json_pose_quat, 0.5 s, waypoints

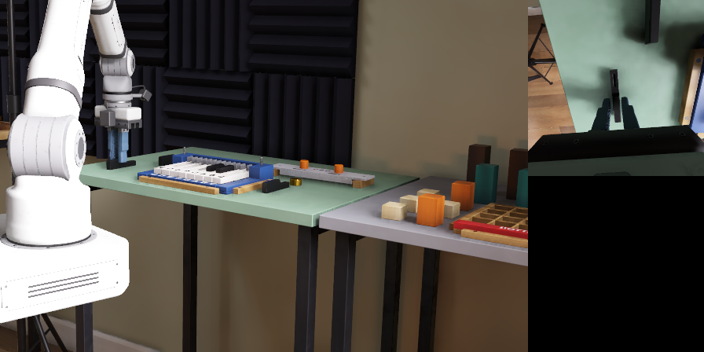R 422 367 807, 0 -1 -100, 26 -97 1, 17. Base. Camera -552 -1255 1119, 65 73 -18, 75 -66 3
{"arm": {"position": [0.422, 0.367, 0.807], "rotation": [0.004, 0.992, 0.129, -0.002], "gripper": 0.017}, "base": [0.000, 0.000, 0.000]}

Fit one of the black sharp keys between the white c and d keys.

{"arm": {"position": [0.421, 0.367, 0.807], "rotation": [0.002, 0.992, 0.124, -0.004], "gripper": 0.008}}
